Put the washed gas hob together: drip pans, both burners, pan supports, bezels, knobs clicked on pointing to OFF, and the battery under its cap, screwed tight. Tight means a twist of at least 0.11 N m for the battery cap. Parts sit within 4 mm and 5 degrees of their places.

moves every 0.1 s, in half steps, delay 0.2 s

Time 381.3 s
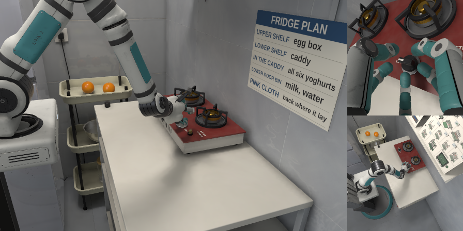C525 R509613515538550578477587455040t500472647i526492647m517523647r484523647l474491647e436492451

R462496538484478512500
R461496536484476512500
R461496536487476513500
R459498540486476511500
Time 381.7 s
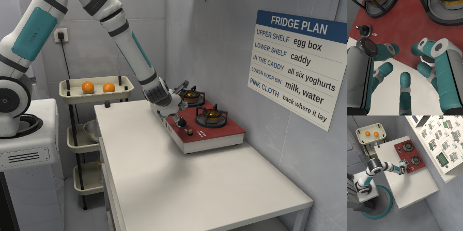C525 R500613524520563575478578441040t500472647i526492647m517523647r484523647l474491647e432490454

R455498545485474510500
R448496549484474505500
R444496554483474499500
R441496556482472495500
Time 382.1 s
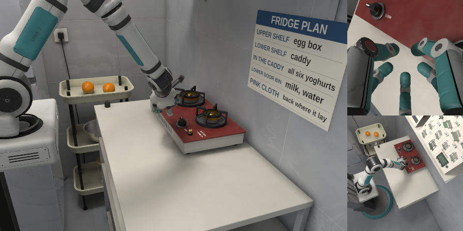C525 R490613534501572569485569429040t500472647i526492647m517523647r484523647l474491647e430491459

R439496557481472493500
R440496559481474488500
R438496560480476484500
R437496558480474484500
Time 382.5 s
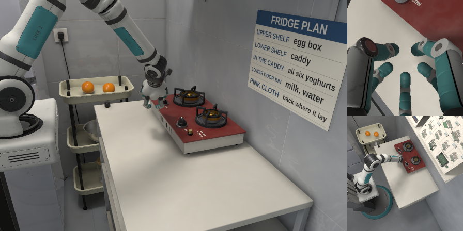C525 R477613547491582557504557418040t500472647i526492647m517523647r484523647l474491647e424490466

R437496558478474483500
R439496557478474483500
R439496557479474485500
R439498557480474487500
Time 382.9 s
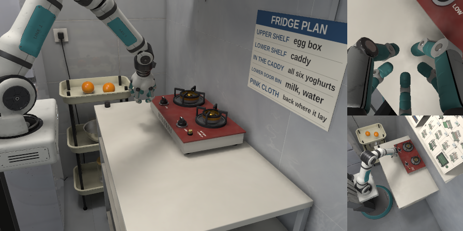C525 R463613560493591541527541413040t500472647i526492647m517523647r484523647l474491647e418491474

R437498558480472487500
R437498558478472488500
R438496560478472490500
R438496560479472492500
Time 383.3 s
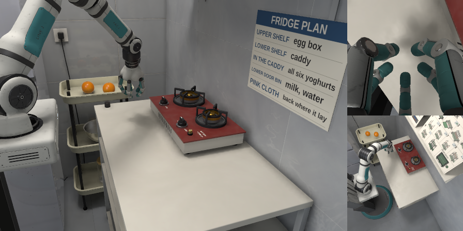C525 R450613574496597523549523416040t500472647i526492647m517523647r484523647l474491647e412496485

R435498562480470491500
R430498565484468493500
R425498568486466497500
R424500571491464496500
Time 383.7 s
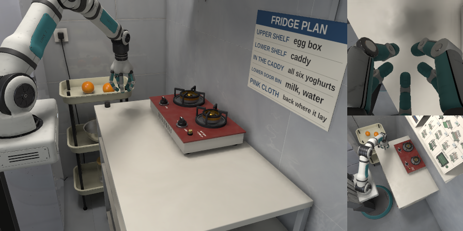C525 R436613588499600506568505427040t500472647i526492647m517523647r484523647l474491647e407506499

R424504571496464498500
R428518566500466500500
R440544554501472502500
R458558538501480502500
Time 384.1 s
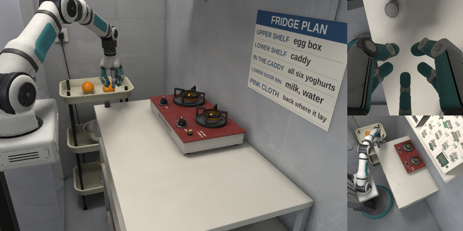C525 R420614604501600500585499448040t500472647i526492647m517523647r484523647l474491647e401520510

R478550518
R493532504503498501500
R498512497
hold
